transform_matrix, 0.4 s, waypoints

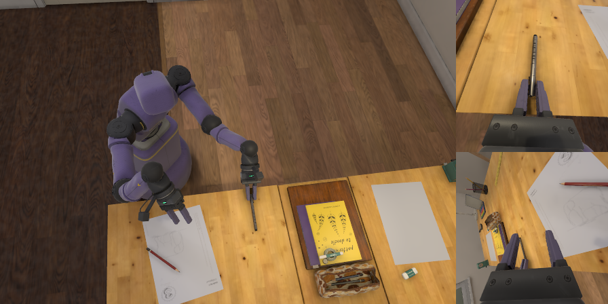R 523 -293 156, 74 -20 -64, -66 -36 -66, 44. L 640 -51 14, 57 -61 -55, -73 -68 0, 13. Camera 729 -442 1140, -21 39 -90, 80 60 7
right matrix: 0.097 -0.663 0.742 0.523 -0.912 -0.358 -0.202 -0.293 0.400 -0.657 -0.639 0.156; gripper: 0.044
left matrix: 0.375 -0.731 0.570 0.640 -0.402 -0.682 -0.611 -0.051 0.835 0.000 -0.550 0.014; gripper: 0.013

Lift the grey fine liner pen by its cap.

right matrix: 0.097 -0.664 0.742 0.523 -0.912 -0.358 -0.202 -0.293 0.400 -0.657 -0.640 0.156
left matrix: 0.353 -0.740 0.573 0.637 -0.411 -0.673 -0.615 -0.056 0.840 -0.018 -0.542 0.034; gripper: 0.000
